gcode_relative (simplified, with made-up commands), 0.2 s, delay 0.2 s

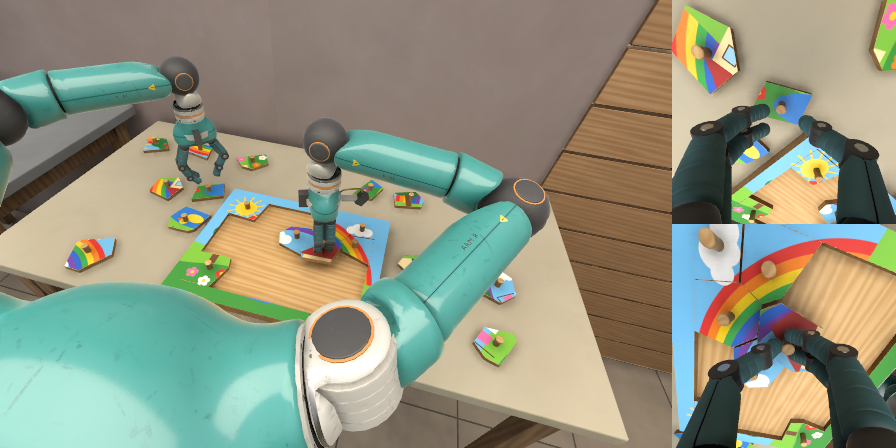R 420 -176 817, 0 -1 -100, -98 -19 0, 3, tips 0 -10 146, 12 9 147, -12 12 146. L 601 133 824, -1 0 -100, 53 -85 0, 30, tips 0 24 145, 12 -23 146, -12 -23 146. Base. Camera -40 -210 1325, 71 1 -70, 7 -100 6

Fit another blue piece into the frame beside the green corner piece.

T1 G91 G1 X0.0 Y0.1 Z-5.8 A0.0 B0.0 C0.0 S1.4
T2 G91 G1 X-0.1 Y0.2 Z-15.5 A0.0 B0.0 C0.0 S18.1
T2 M100 (thumb) 0.0 -2.2 0.0
T2 M100 (index) 0.0 3.1 0.0
T2 M100 (middle) 0.0 3.5 0.0
